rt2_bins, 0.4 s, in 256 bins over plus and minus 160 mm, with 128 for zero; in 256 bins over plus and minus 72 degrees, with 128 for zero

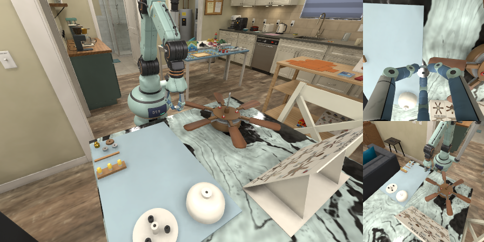R 437 -44 187, 1 -1 -100, 47 88 0, 21, tips 0 -18 146, 16 9 147, -16 9 146. Base. Camera 1032 -368 574, -71 42 -57, 51 86 0

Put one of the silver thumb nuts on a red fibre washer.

0 145 212 150 128 128 181 245 128 128 128 128 128 128 128 128 128 128 128 128
